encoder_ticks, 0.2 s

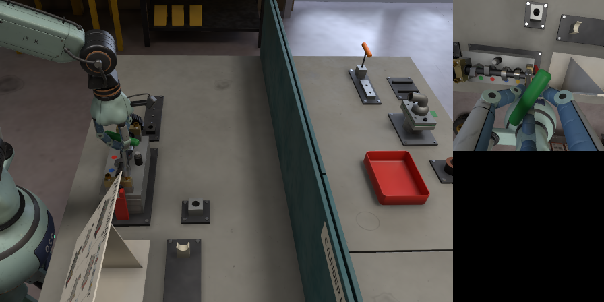R joints -9 -14 123 -1 61 125, 305 47 259, 5 1 -100, -42 -91 -3, 4, tips 0 -12 146, 9 6 146, -6 4 146. Torso joints 285. Base. Camera 497 -758 977, 6 73 -68, 100 -6 3
1943,1888,3449,2032,2744,3465,4,0,-12,146,9,6,146,-6,4,146,285,0,0,2048

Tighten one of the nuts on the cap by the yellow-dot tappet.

1962,1891,3443,2055,2752,3105,0,1,2,139,0,-7,139,-1,-1,143,285,0,0,2048
